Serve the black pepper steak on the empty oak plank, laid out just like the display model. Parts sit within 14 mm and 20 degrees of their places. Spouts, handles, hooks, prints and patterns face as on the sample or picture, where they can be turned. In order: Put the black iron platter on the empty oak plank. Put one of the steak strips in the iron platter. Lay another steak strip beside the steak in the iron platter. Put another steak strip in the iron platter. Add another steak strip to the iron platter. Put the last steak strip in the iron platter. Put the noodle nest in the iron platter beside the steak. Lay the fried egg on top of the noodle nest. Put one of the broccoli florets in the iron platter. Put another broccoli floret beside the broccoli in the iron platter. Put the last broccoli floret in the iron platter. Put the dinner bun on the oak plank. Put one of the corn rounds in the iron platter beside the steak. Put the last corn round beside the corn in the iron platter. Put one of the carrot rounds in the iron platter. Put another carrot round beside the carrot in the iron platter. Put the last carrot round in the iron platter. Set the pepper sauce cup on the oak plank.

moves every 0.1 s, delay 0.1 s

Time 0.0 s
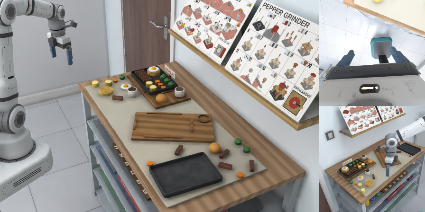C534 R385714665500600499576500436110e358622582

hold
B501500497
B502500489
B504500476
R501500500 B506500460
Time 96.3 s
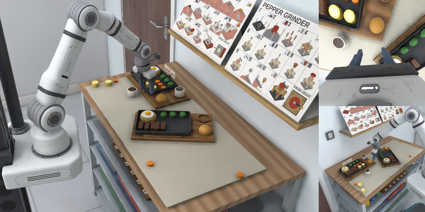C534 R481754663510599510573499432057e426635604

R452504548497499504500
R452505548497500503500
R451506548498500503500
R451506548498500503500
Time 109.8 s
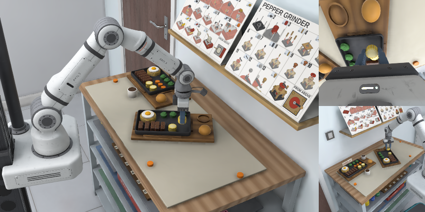C534 R524760607500600501496501400035e452645585

hold
hold
hold
hold
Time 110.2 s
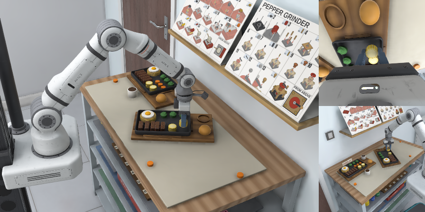C534 R524763607500600500496500400035e453646586

R500504500
R501509499
R501514499
R500516500
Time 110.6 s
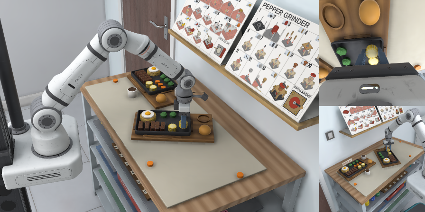C534 R524765606500600500496500400035e454647586

R499514500
R500509500500500500510
R500504500500500500504
R500501500
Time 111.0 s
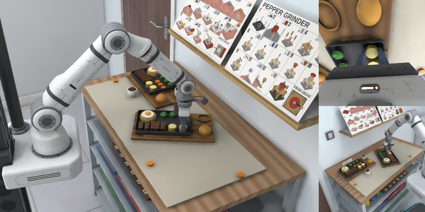C534 R524770606500600500496500400040e457650586

hold
hold
hold
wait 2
R500490500
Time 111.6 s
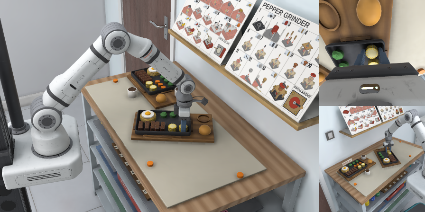C534 R524770606500600500496500400039e457650586

R498479497
R490467485
R479464470500500500503
R470472455
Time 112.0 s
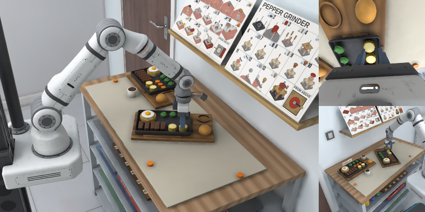C534 R522761603500600500495500400039e453645584

R464486446500500500504
R461498442
R460505441
R460510441
